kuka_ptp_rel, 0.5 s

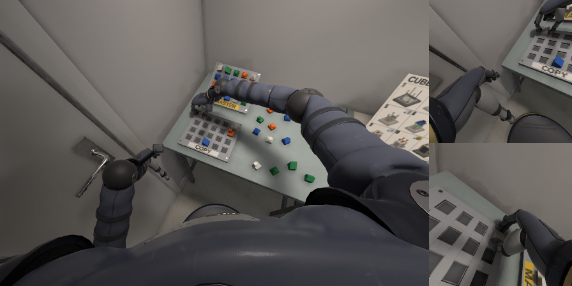R joints 65 18 -90 57 93 -36 -28, 633 -29 27, -1 2 -100, 53 85 1, 25, tips 15 27 124, 24 67 126, 7 67 125, -10 43 55, -22 42 51. L joints -14 13 -15 140 1 -92 49, 355 154 93, -5 -32 -94, -91 -37 17, 96, tips 15 12 123, 21 -106 124, 4 -106 125, -13 -107 122, -28 -104 102. Torso joints 741. Base. Camera 114 -11 654, 47 -8 -88, -17 -99 0

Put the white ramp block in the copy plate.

R: GRIP(31.7)
R: SET_thumb({thumb_x 0.3, thumb_y -4.8, thumb_z 0.1})
R: SET_index({index_x -0.1, index_y 3.7, index_z -0.6})
R: SET_middle({middle_x 0.1, middle_y 3.6, middle_z -0.3})
